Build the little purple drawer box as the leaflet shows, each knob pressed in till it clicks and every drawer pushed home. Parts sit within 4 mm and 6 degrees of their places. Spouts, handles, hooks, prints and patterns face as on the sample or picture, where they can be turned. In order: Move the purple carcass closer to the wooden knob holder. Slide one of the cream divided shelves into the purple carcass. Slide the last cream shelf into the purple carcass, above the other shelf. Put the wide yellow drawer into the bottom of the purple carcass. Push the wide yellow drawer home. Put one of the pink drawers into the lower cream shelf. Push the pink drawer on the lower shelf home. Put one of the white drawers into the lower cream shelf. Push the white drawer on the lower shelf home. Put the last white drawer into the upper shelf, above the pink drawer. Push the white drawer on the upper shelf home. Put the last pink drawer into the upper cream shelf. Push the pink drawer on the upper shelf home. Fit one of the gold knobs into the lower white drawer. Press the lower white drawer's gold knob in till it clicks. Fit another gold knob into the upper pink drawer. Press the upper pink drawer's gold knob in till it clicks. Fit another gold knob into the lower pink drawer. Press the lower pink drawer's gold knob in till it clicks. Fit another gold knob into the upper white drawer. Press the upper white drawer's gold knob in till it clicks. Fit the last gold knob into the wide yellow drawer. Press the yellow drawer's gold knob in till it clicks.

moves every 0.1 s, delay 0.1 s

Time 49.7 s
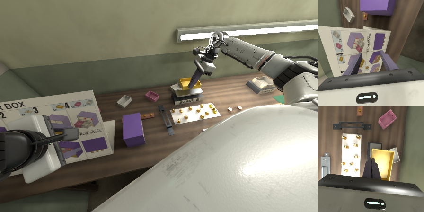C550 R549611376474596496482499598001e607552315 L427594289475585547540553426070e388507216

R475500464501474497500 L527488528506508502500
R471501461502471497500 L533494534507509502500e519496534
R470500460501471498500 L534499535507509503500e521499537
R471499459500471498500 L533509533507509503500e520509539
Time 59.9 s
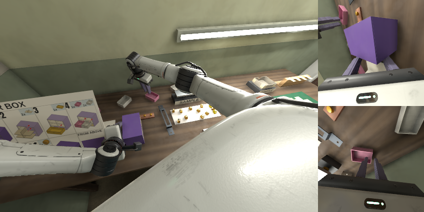C550 R483635392517596522419501558024e529562328 L455631316484570570516572432070e407539255

R500515500
R500508500
hold
hold
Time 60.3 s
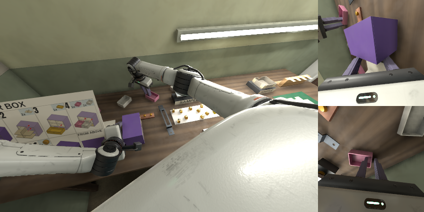C550 R483639392517596522419501558024e527563327 L455631316484570570516572432070e407539255

R500500500500500501475
hold
hold
hold
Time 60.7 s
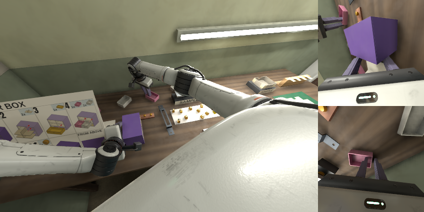C550 R483639392516596522419500558021e528564327 L455631316484570570516572432070e407539255

hold
hold
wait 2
R499496500
R500490500500499500500
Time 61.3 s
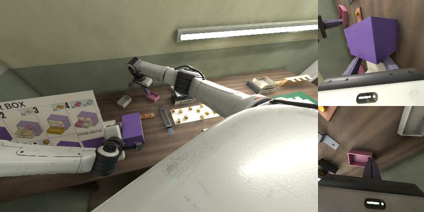C550 R483639391516596522419500558002e528563327 L455631316484570570516572432070e407539255

R501477498499496499500
R502467494498492498500
R505475488495482496500
R507489481492472495500
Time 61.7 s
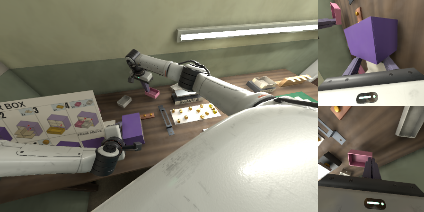C550 R484627389515596521411504545002e535560330 L455631316484570570516572432070e407539255

R508498479491468495500
R508500479491467495500
R507500479491467496500
R507500480491467497500
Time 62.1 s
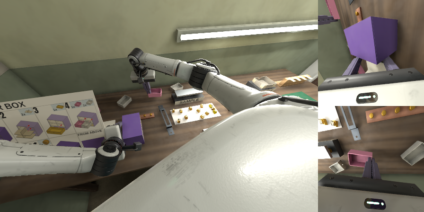C550 R487627379513598516401514494002e545561332 L455631316484570570516572432070e407539255

R507500480491467497500
R507500479492467497500
R508500478492467498500
R508499478491467498500
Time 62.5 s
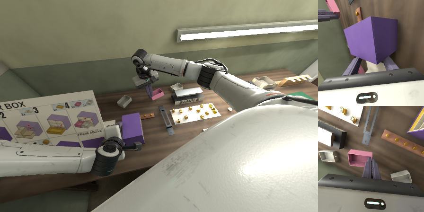C550 R491627370510599510418514445002e553561333 L455631316484570570516572432070e407539255

R508499478491467498500
R507499479492466498500
R507500479493466499500
R507499480493467499500
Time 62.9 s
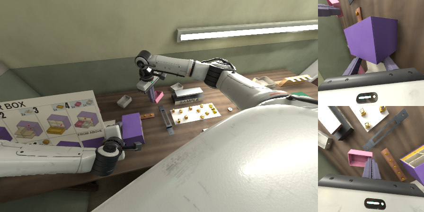C550 R494626360509600503457507410002e558560333 L455631316484570570516572432070e407539255

R508499480492467499500
R507499480492466500500
R507500480493466501500
R507500480493467502500
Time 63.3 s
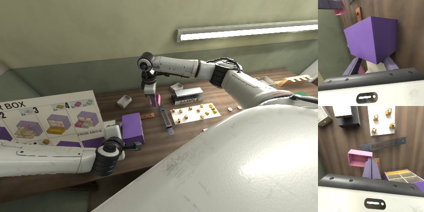C550 R497626351509600497508496400002e563560333 L455631316484570570516572432070e407539255

R508499480493467502500
R508499479493467503500
R508499478493467503500
R508499478493467504500
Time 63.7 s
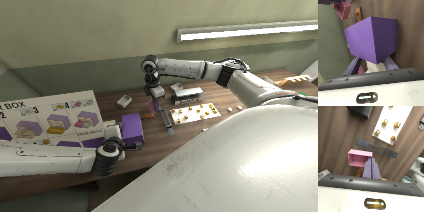C550 R500626342508599491557488418002e569559332 L455631316484570570516572432070e407539255

R508499478492466504500
R508499479492466504500
R507499480493467504500
R507499480493467504500
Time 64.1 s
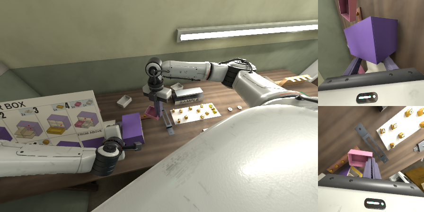C550 R504625332508598484590486459002e573559331 L455631316484570570516572432070e407539255

R508499480493467504500
R508499479493467505500
R508500479492467506500
R507502479492469507500
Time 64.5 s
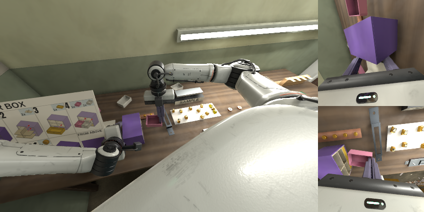C550 R507625323510597478599493510002e576560331 L455631316484570570516572432070e407539255

R500509483495476506500
R494514488497485503500
R491511493498493501500
R492504498
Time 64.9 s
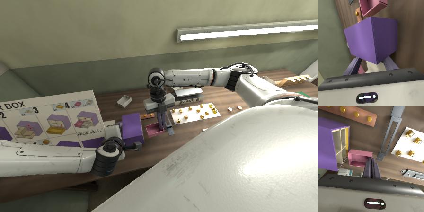C550 R506629317510596474593499536002e574563330 L455631316484570570516572432070e407539255

R496501500
hold
R500500500
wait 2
R498500500
R496500501501500501500
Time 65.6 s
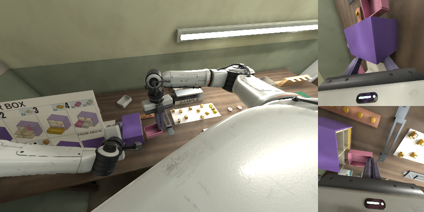C550 R505630317510596474593500535002e573563331 L455631316484570570516572432070e407539255

R495499500
R494499499
R494500499
R494500499
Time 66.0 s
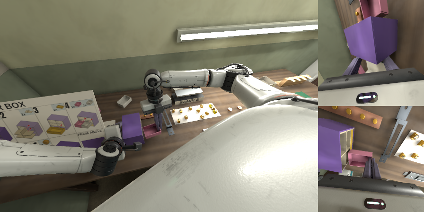C550 R502630317509596475593500536002e571563331 L455631316484570570516572432070e407539255

R494500500
R494500502
R494500502 L500501501
R493500500
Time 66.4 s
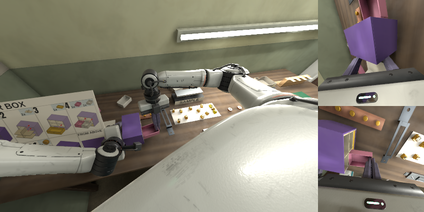C550 R500630317510596475593500536002e568564331 L455631316484570570516572432070e407539255

R493500497500502500500 L501501500
R494500495500504500500 L501501499
R494500493500505501500 L501502499
R495500493500505501500
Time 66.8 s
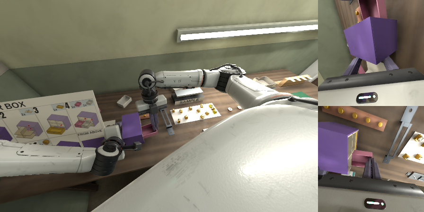C550 R497630316509596475595500532002e567564331 L455631316484569570516572432070e407539254

R497500495499503500500
R499500498499501500500
hold
hold
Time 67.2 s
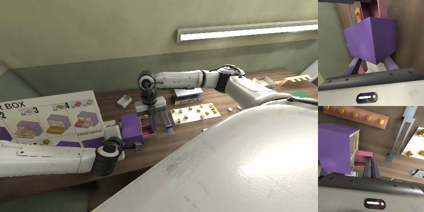C550 R496630314507596474596500528002e567565331 L455631316484569570515572432070e407539254

R497500497500502500500 L500502500
R494500495500505500500
R487501494 L500503500
R482501494500502501500
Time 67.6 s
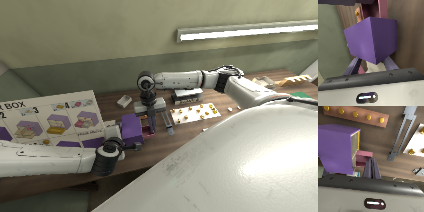C550 R494630313506596474597500524002e564565331 L455631316484569570515572432070e407539255

R483500495
R488500497500500500510
R493500498
hold
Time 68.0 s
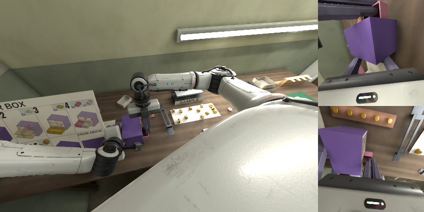C550 R488630311506596474597500523002e559566332 L455631316484569570515572432071e407539255

hold
hold
hold
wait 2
R500496501
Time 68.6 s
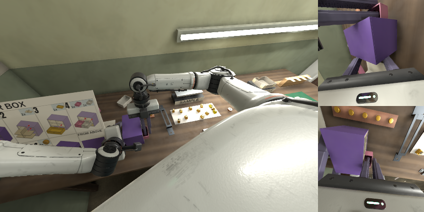C550 R488630311506596474597500523012e559566332 L455631316484569570515572433071e407539255

R501491501
R502486501499500502500
R505484501498500505500
R511489504498500511500
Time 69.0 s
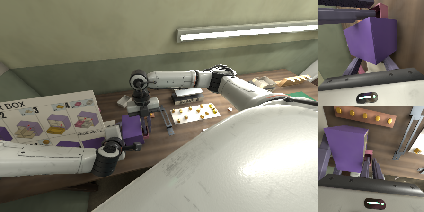C550 R489625311504596473597503523012e563564332 L455631316484569570515572433071e407539255

R516498505497500515500
R515506505496500514500
R509511504497500512500
R499515500
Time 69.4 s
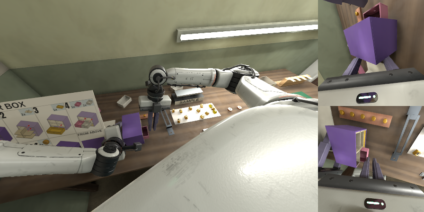C550 R495625313484594470595523522012e582564327 L455631316484569570515572433071e407539255

R491515498499500502500
R483510496
R479503495
R480501495
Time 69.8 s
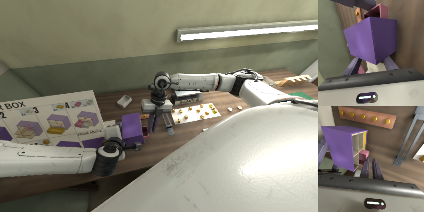C550 R490630312480593468594527522011e577567328 L455631316484569570515572433071e407539255

R484501496
R489501497
R491501498
hold
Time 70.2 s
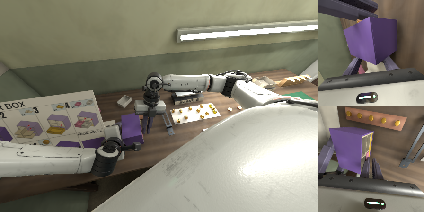C550 R485630311481593469594526522010e572568329 L454631316483569570515572433071e407539254

hold
hold
R501499500
R508496502500501501500
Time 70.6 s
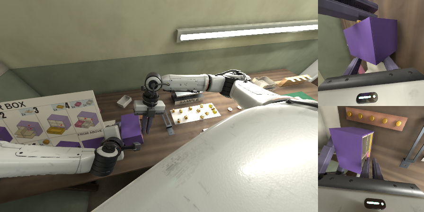C550 R485629311481593469594527522011e573568329 L454631316484569570515572433071e407539254

R518493511500506498500
R525492522500514496500
R522494531500524494500 L500502499
R518498536499531493500 L500501499
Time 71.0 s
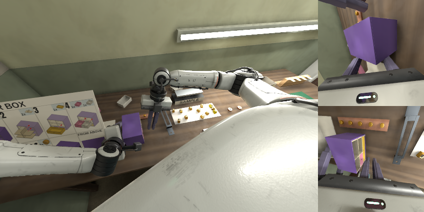C550 R494626320480594473598521501012e582564327 L455631316484569570515572433071e407539255

R515500539499534493500
R515500540500534494500 L500500500
R515499540500534494500 L500499500
R516499540500534494500
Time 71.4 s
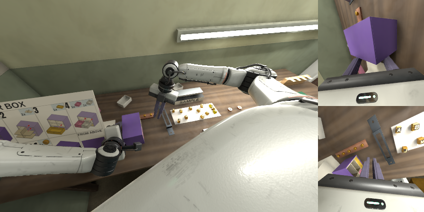C550 R501626337477596483586512451012e588561326 L455631316484570570516572432070e407539255

R516500540500534494500
R515500540499534495512
R515499540499535496500
R516499539500535497500
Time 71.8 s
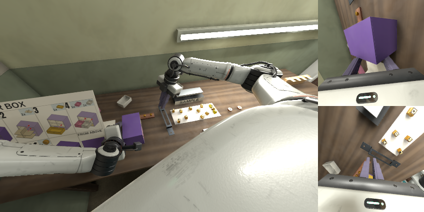C550 R508626355479597493550505413012e589559325 L455631316484570570516572432070e407539254

R516499539500535499500
R515499539500535500500
R515500539500534500500
R515499539500534501500
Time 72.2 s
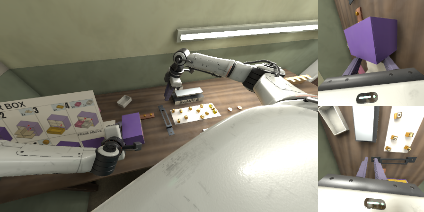C550 R515626373479598504498504400024e590559325 L455631316484570570516572432070e407539254

R516499540501535502500
R516499540501535502500
R516499539501535502500
R515499538501534503500
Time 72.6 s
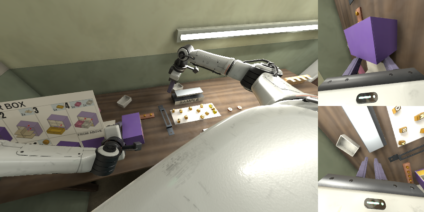C550 R523625390481597515447503416024e588559326 L455631316484570570516572432070e407539254

R514503537501532504500
R514507533501529504500
R508511519501517502500 L500500500
R502513506
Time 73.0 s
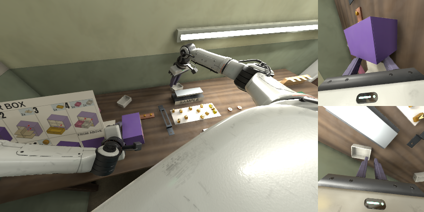C550 R528628404484596523418500443024e583560328 L455631316484570570516572432070e407539254

R500509500
R500503500500500500500
hold
R500500500
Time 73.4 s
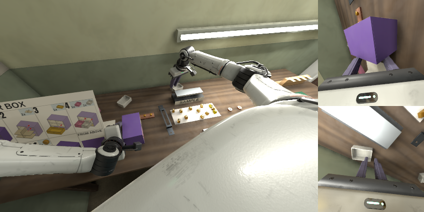C550 R528630404484596523417500444024e583561328 L455631316484570570516572432070e407539254

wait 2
R501505499
R501510499500500499500
R501516499
R501519499
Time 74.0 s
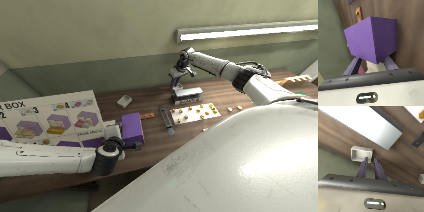C550 R528633404485596523417500444024e582562328 L455631316484570570516572432070e407539254

R501515500
R500508500
R499504500
hold
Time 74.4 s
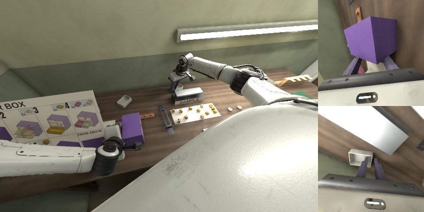C550 R529639403485596523417500444024e582564327 L455631316484570570516572432070e407539254

hold
R500499500500500500476
hold
hold
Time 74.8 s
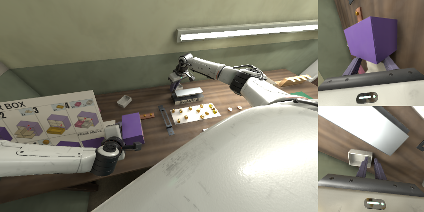C550 R529639404485596523417500444024e582564327 L455631316484570570516572432070e407539254

hold
hold
hold
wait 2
R500497500
